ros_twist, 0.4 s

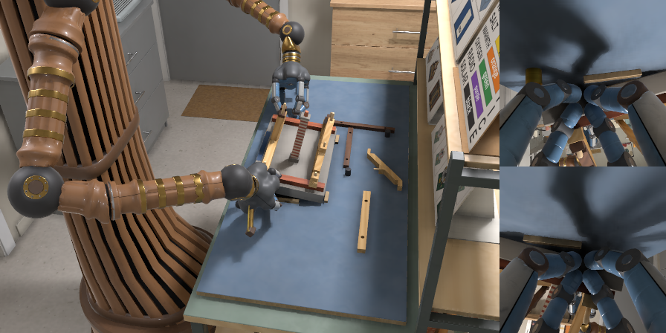R 486 -185 58, 8 73 -68, -77 48 42, 10, tips 0 -16 179, 16 0 179, -1 14 178, -15 1 178. L 485 190 58, 9 -73 -68, 76 49 -42, 11, tips 0 16 179, 16 0 179, -1 -15 178, -16 1 179. Base. Camera 759 -1334 1052, -21 76 -61, 97 22 -5

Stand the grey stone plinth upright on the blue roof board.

right_twist: {linear: {x: -0.001, y: 0.000, z: -0.018}, angular: {x: 0.00, y: -0.11, z: 0.02}}
right_gripper: {position: 0.022}
right_thumb: {thumb_x: 0.000, thumb_y: 0.000, thumb_z: 0.000}
right_index: {index_x: 0.000, index_y: 0.000, index_z: 0.000}
right_middle: {middle_x: 0.003, middle_y: 0.003, middle_z: 0.001}
right_ring: {ring_x: -0.003, ring_y: -0.002, ring_z: 0.001}
left_twist: {linear: {x: 0.001, y: 0.000, z: -0.018}, angular: {x: 0.00, y: -0.12, z: -0.02}}
left_gripper: {position: 0.022}
left_thumb: {thumb_x: 0.000, thumb_y: 0.000, thumb_z: 0.000}
left_index: {index_x: 0.000, index_y: 0.000, index_z: 0.000}
left_middle: {middle_x: 0.000, middle_y: 0.000, middle_z: 0.000}
left_ring: {ring_x: 0.000, ring_y: 0.000, ring_z: 0.000}
cmd_vel: {linear: {x: 0.000, y: 0.000}, angular: {z: 0.000}}
